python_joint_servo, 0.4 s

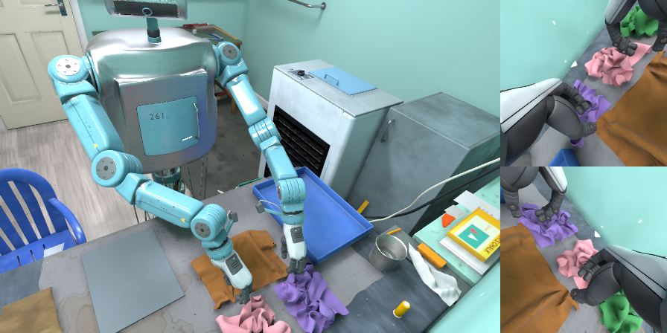R joints 64 -2 -54 43 29 -58 27, 641 -29 79, -7 -1 -100, 97 22 -7, 29, tips 15 25 124, 21 68 126, 4 68 125. L joints 55 9 -36 55 27 -62 11, 648 143 78, -6 2 -100, -97 23 6, 28, tips 15 -25 124, 21 -69 125, 4 -68 125. Torso joints 355. Base. Camera 945 -253 814, -62 46 -64, 53 84 9
right.servo_j([1.111, -0.032, -0.948, 0.745, 0.504, -1.004, 0.466])
right.gripper.move(0.029)
right.move_thumb(0.015, 0.025, 0.124)
right.move_index(0.021, 0.068, 0.126)
right.move_middle(0.004, 0.068, 0.125)
left.servo_j([0.964, 0.160, -0.633, 0.952, 0.463, -1.082, 0.186])
left.gripper.move(0.028)
left.move_thumb(0.015, -0.025, 0.124)
left.move_index(0.021, -0.069, 0.125)
left.move_middle(0.004, -0.068, 0.125)
torso.move(0.355)
base.move(0.000, 0.000, 0.000)

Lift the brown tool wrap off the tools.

right.servo_j([1.099, -0.105, -0.838, 0.598, 0.444, -0.950, 0.378])
right.gripper.move(0.028)
right.move_index(0.021, 0.069, 0.126)
right.move_middle(0.004, 0.069, 0.125)
left.servo_j([0.960, 0.109, -0.570, 0.849, 0.427, -1.045, 0.123])
torso.move(0.398)
